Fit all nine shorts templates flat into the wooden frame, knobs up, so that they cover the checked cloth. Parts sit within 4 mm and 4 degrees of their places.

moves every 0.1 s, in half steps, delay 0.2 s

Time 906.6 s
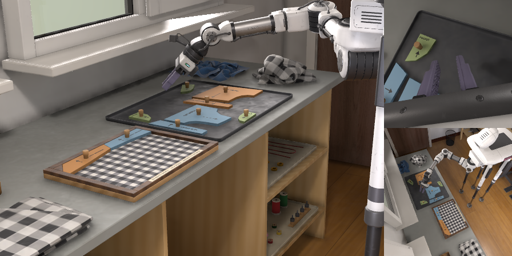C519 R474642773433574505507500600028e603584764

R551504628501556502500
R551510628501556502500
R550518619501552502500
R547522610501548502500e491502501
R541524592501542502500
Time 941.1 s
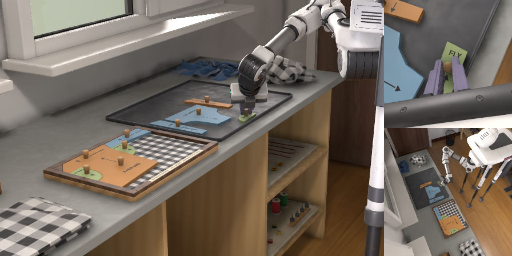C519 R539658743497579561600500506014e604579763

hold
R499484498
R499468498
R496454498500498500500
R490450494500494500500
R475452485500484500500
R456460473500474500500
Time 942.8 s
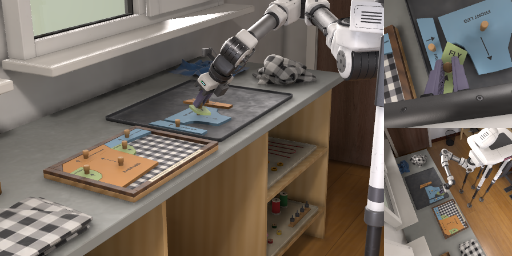C519 R495643714450579535557499582014e584574758

R413508436498444501500
R420508440498448501500
R433510449498456501500
R446510460498464501500
R462508471500476500500
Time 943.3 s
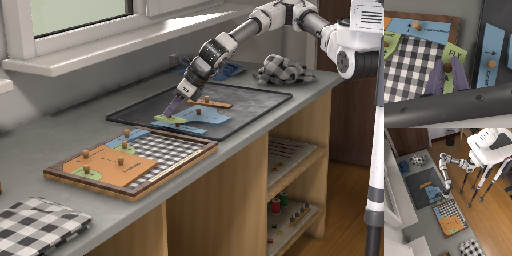C519 R473645698440579507513500599014e573578755

R477504481500484500500
R490502492
hold
R500500500
hold
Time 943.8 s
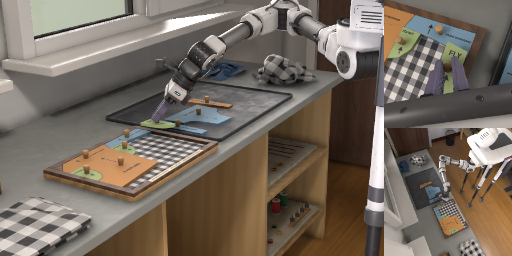C519 R468646693439579499499501600014e569581753

R500502500
R502514499501500502500
R502526496
R502530496e497514502
R502528499e496512500
R500522500e499510503
R498516501e498510501
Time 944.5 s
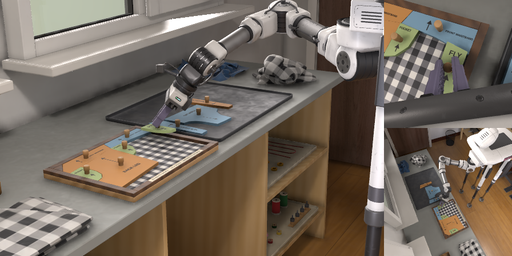C519 R468651693438579499499500600014e568584754

R499514503e502506503
R500512507
R500510504
R499508503
R500506500
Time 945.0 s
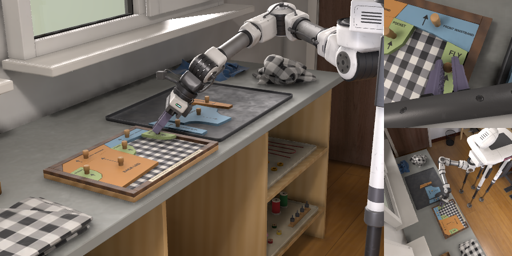C519 R468655693439579499499500600014e568586754

hold
hold
R500502500500500500514
hold
hold
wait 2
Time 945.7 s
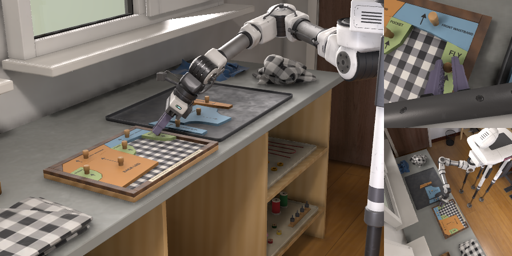C519 R468656693439579499500500600024e568586754

hold
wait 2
R500486500
R500472500
R502460503500502500500
R504456507500506500500
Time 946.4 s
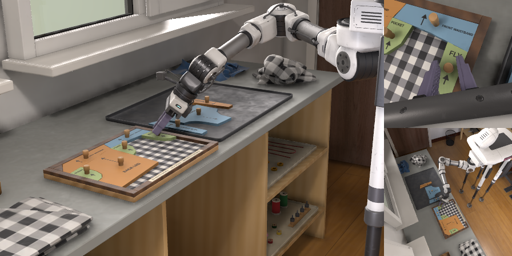C519 R468653693438579499499500600028e568584754

R507456516500514500500
R513464525500524500500
R520474537500536500500
R528484546500544500500e512476500
R533492555500550500500
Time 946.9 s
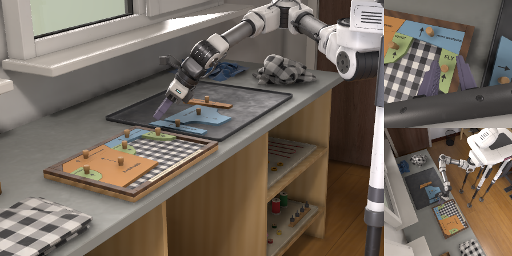C519 R471643699439579510517500599028e571578754

R535496558500554500500
R535500558500556500500
R536500557500556500500
R538502556502556499500
R538500556502556499500
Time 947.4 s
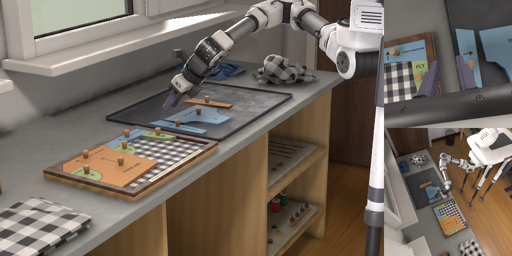C519 R480642714451579537561501580028e572575753

R538500556500556500500
R541502557500556500500
R541506557500556500500e495496496
R539510554501556497500
R537514550501552497500
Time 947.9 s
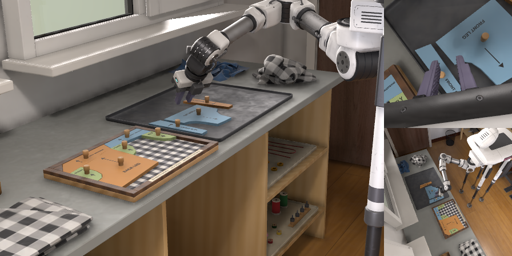C519 R490643729475579556592501540028e571575753

R536520544500548500500
R531520537500542500500
R526518531500534500500
R517514520500522500500
R510510513500514500500
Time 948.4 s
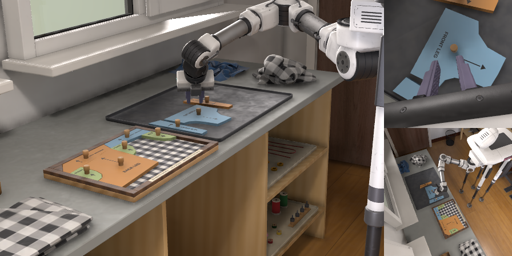C519 R498647740500579561600500500028e571578753

R504504507
R502502503
hold
hold
R500520516
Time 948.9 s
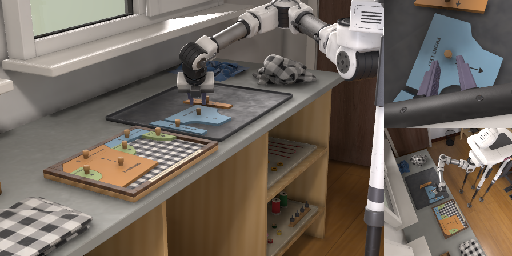C519 R500649742504579561600500493028e571579754

R501540532
R503546536499500498500
R502536527
R501522518
R500514512
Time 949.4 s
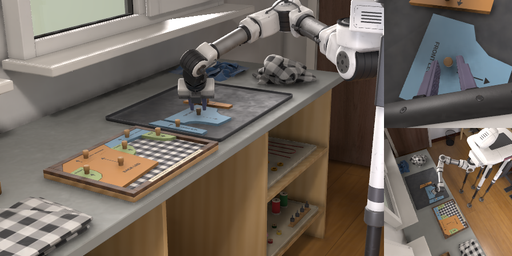C519 R500656748504579561600499493028e572583756

hold
hold
R500498500500500500472
hold
R500500500
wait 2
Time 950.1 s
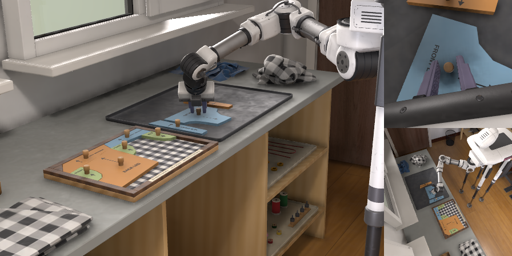C519 R500658750504579561600500494028e573584756

hold
hold
hold
R500486500
R499470498
R499454498500498500500
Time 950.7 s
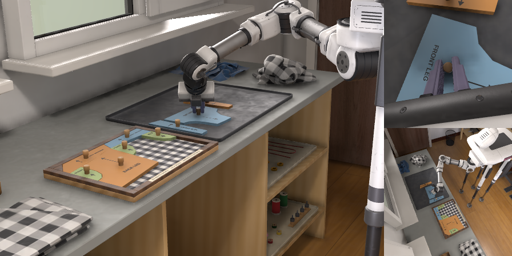C519 R500657750504579561600499494015e573583756

R499446494500494500500
R493448488500486500500
R488458479500476500500
R483472471500464500500
R480482466501456502500
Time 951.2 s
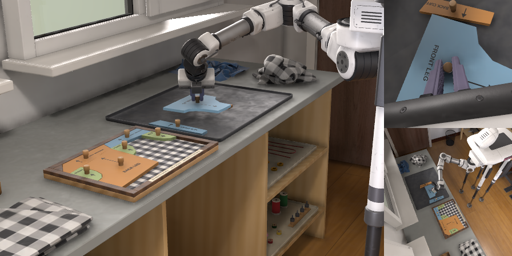C519 R499645747498579561600499504015e576576755

R475490459501450502500
R472496454500444500500
R473500451500442500500
R474498453500444500500
R475498450500444500500
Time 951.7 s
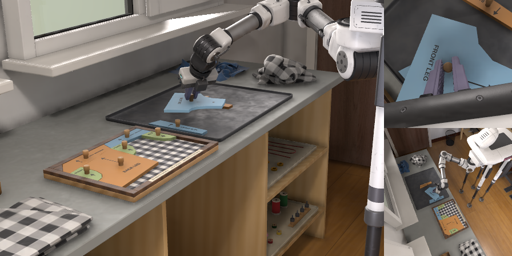C519 R492643736471579554588500548015e580573756

R475500450500444500500
R477500449500442500500
R477500449500444500500
R478500448500444500500
R477498446500444500500
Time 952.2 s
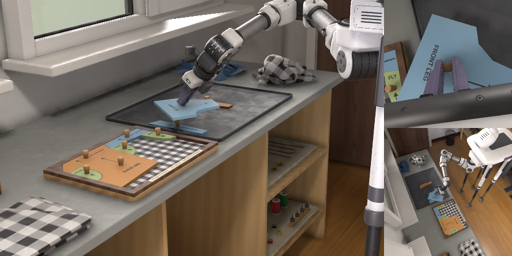C519 R486643722448579532552499585015e585575758

R480498447498442501500e516502504
R480500447498442501500
R480500447500442500500
R482500446500444500500
R484500446500444500500
